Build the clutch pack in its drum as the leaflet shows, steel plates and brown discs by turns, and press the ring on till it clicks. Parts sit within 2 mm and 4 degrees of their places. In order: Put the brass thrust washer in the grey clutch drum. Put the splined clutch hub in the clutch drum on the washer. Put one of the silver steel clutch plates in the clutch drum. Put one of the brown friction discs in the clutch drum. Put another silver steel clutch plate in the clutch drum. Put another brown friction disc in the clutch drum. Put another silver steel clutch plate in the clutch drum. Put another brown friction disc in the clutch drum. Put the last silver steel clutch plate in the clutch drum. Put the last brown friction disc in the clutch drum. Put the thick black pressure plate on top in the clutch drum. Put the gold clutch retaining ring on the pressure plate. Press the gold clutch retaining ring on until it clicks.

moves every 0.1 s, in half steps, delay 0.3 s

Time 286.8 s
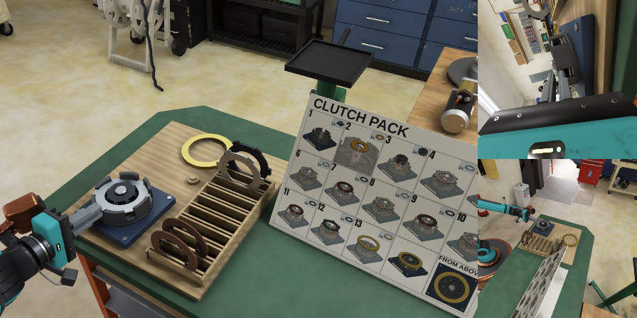C541 R426663397553515583492599487007

R533452483457502527500
R546462484454502522500
R553470482454502522500
R559476480453502523500
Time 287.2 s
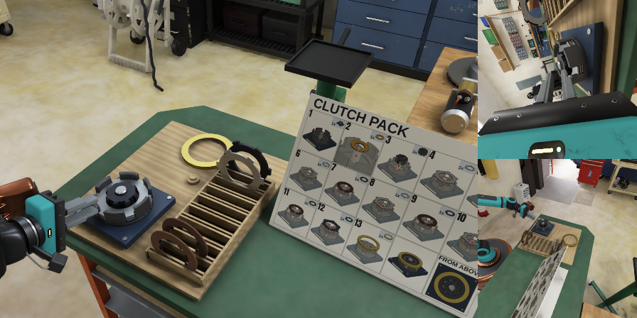C541 R428655395553535577483594469016

R561480481453504522500
R561484480451502522500
R559484482451504523500
R559486481451502523500
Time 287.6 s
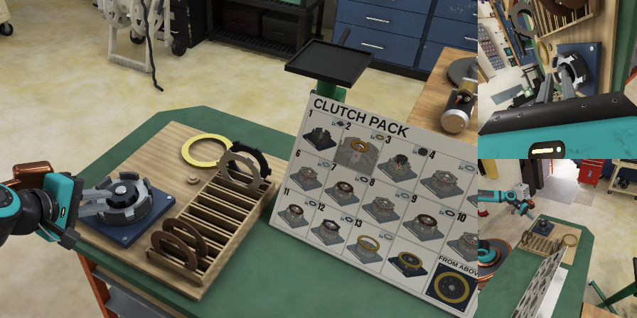C541 R436651392549558565472581448016

R560484483453504523500
R562484481453504521500
R562484481453504521500
R562484481453504522500
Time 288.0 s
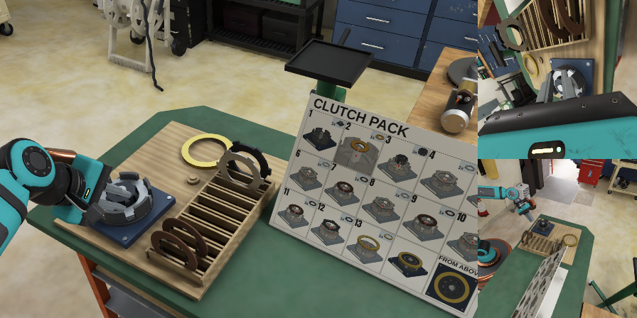C541 R445649390541578547463561430016

R563484480453504522500
R563484479452504520500
R563488479452504520500
R561492480456504519500
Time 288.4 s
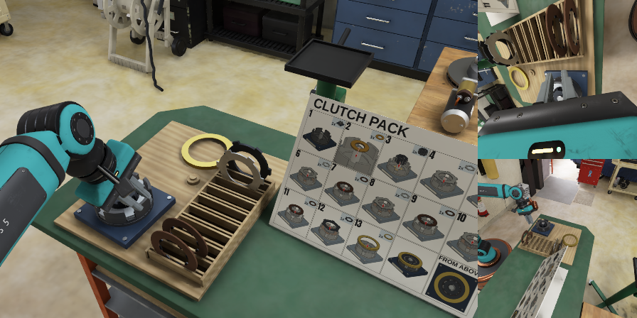C541 R455647387532591525456538419016

R556504482461504516500
R546522484470504512500
R533534486479502508500
R522538489
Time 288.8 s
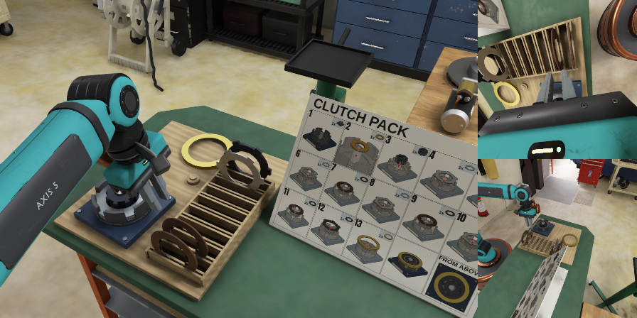C541 R464645384521598502452512413016

R512528492
R504518496
hold
hold
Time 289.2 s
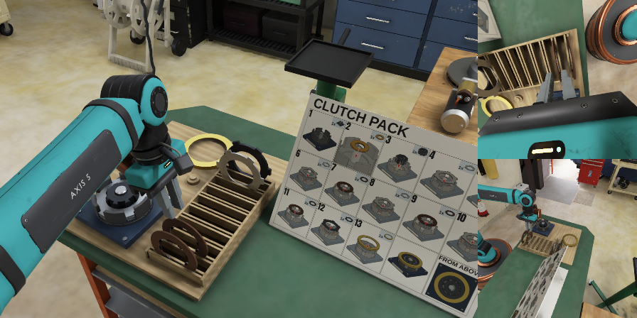C541 R469650383517598491451500413016

hold
hold
hold
R503510496
R504522494
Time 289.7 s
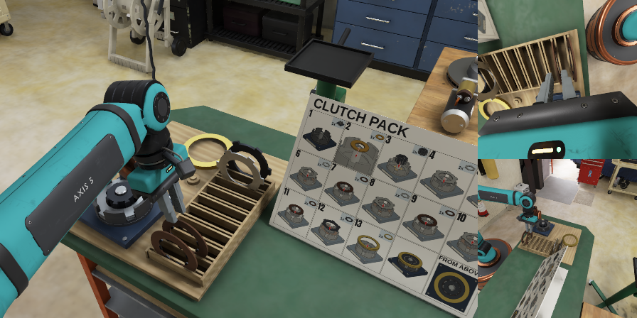C541 R470652382517598490451500413016

R505528493
R505524493
R504514496
hold
hold
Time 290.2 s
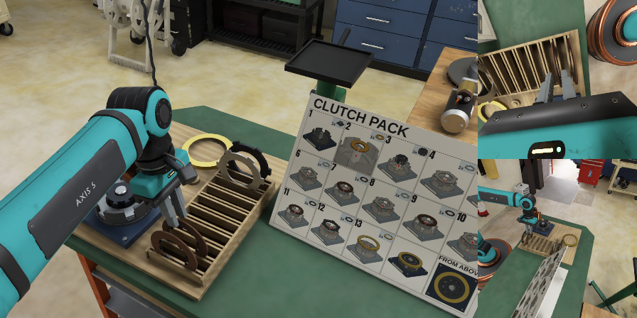C541 R470655382517598490451500413016

hold
R499498498500500500484
hold
hold
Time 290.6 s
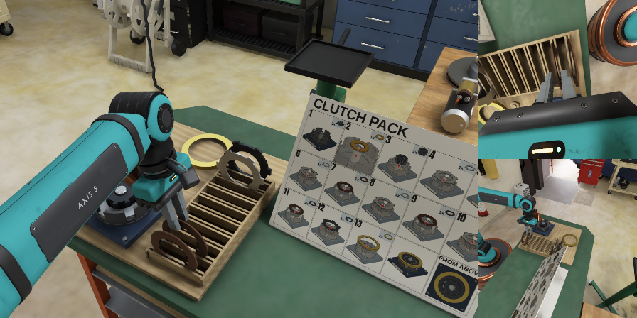C541 R471656382517598490451500413016

hold
R499484498
R499460498
R485436505
R459420520
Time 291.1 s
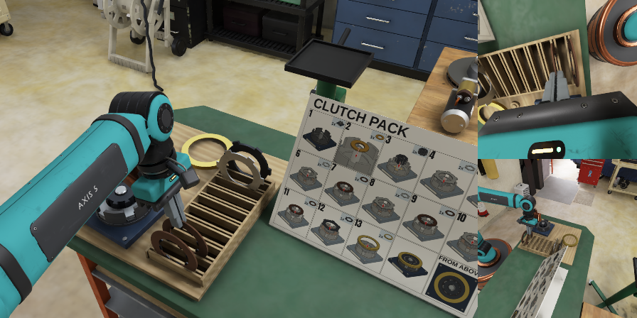C541 R471657382517598490451500413002

R429416537
R404418554
R394428557505500497500
R395442554518500491500
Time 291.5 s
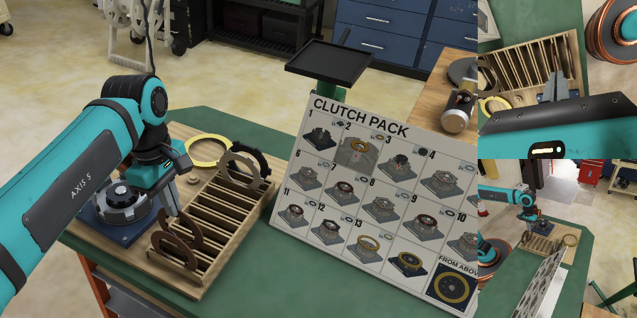C541 R468648383517598490451500413002

R408460543531498487500
R427480529540498482500
R448494517546496480500
R462504510549496478500
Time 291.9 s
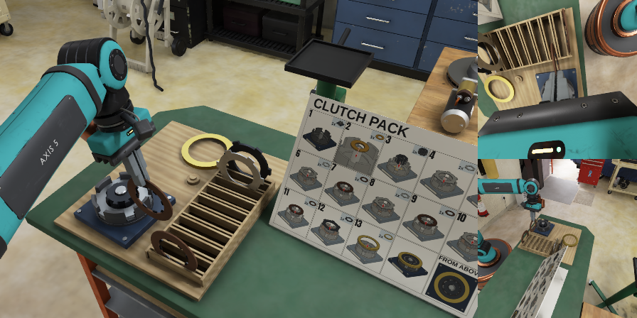C541 R453638392519598494451504413002

R470510506551496477500
R471514505551496478500
R473516504551496478500
R474518506551494478500
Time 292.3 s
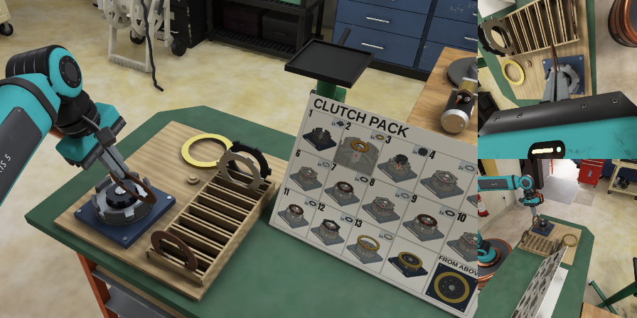C541 R444637396530594516454529416002

R476518505552494478500
R474518505551494476500
R476520504551496477500
R476522506551496477500
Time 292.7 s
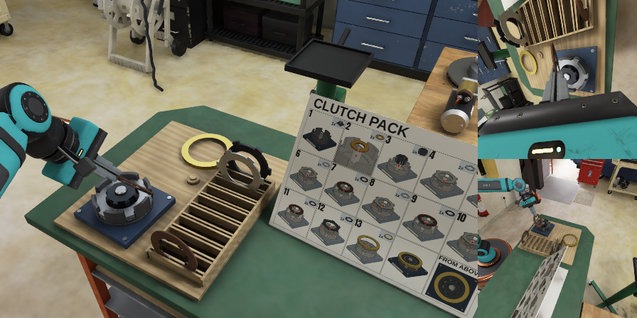C541 R440639397540582540460555427002

R477524508550496476500
R476524510551494476500
R474526511551494476500
R475528512551494476500
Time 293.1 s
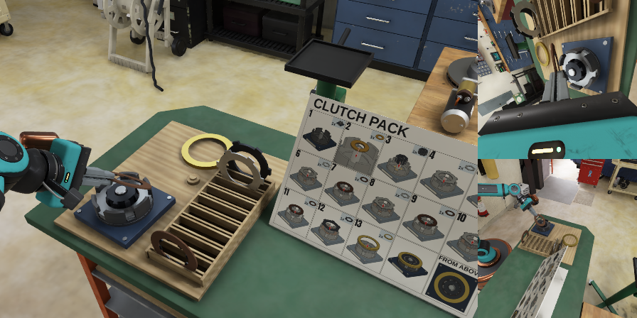C541 R436643399548563560469577444002

R475532513549494478500
R477536513546496480500
R480544514540496483500
R482552510532496488500
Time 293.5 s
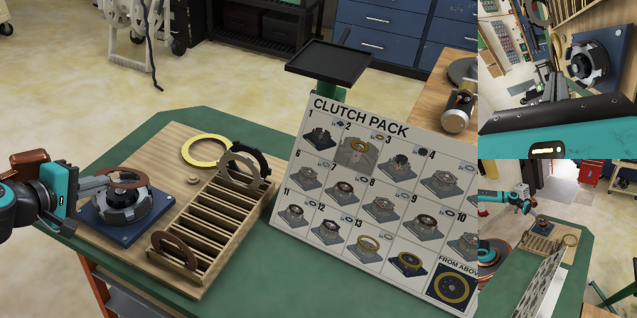C541 R433647401553539575481592466002

R488552506521496491500
R493546503
R497532500
R499516498502500499500
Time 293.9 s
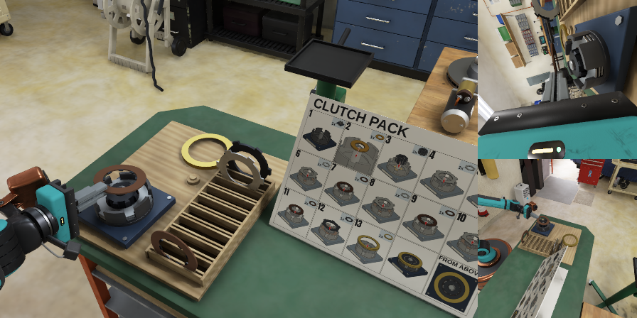C541 R430654403554518582491598485002

R501506497
hold
hold
hold
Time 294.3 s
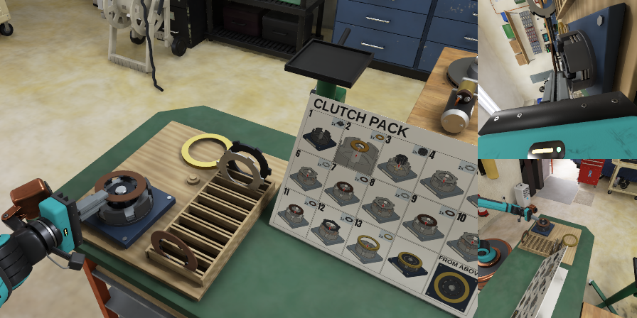C541 R430659403554514583492599488002

hold
R499502496
R498506494
R498510494502502499500
R498510494
R497510495
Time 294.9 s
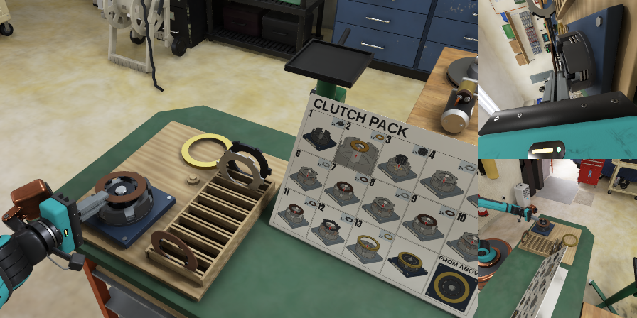C541 R430660403554514583492599488002

R497508492
R497508492503500498500
R498508494507500495500
R499510496508500494500
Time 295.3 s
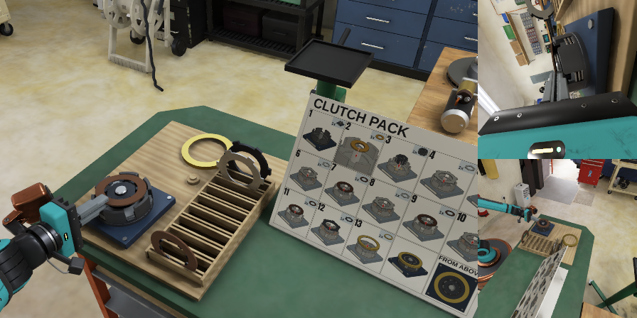C541 R429662403555514583493599488002

R499512496510500493500
R499510496
R501504497500500500500
R501502497495500503500
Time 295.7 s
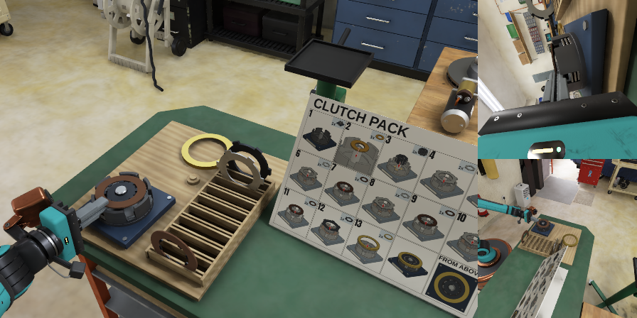C541 R429663402555510583495600492002

hold
hold
hold
hold
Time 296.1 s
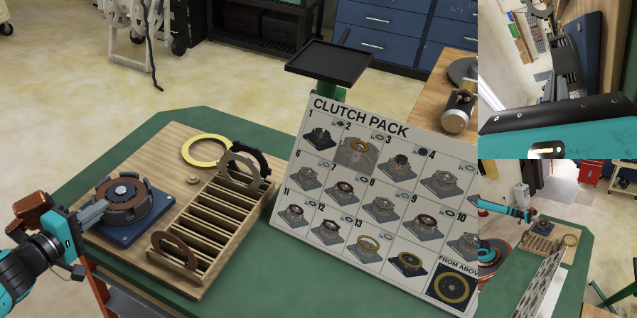C541 R429665402555509583495600492002

R501498497500500500510
R501498497500500500507
hold
hold
R497496492
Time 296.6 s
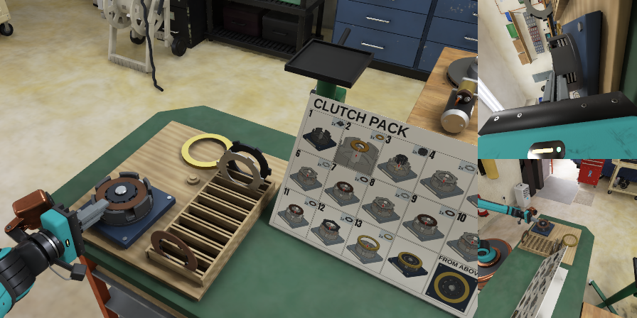C541 R429665402554510583495599491006

R487494477
R477490462498502501507
R472478456494502502500
R476466458485504506500
